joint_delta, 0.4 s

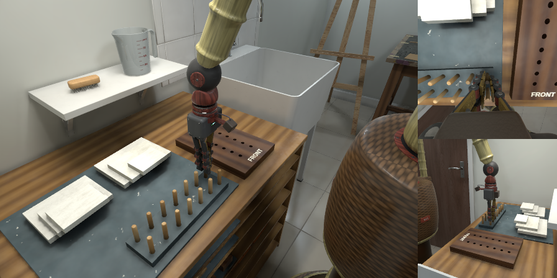R joints -26 26 38 95 0 22 14, 492 229 814, 0 0 -100, 21 -98 0, 10. Torso joints 265. Base. Camera 42 613 1310, 62 -55 -56, -67 -75 -1

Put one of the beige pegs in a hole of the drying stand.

R500495498503500504501491 B500500500
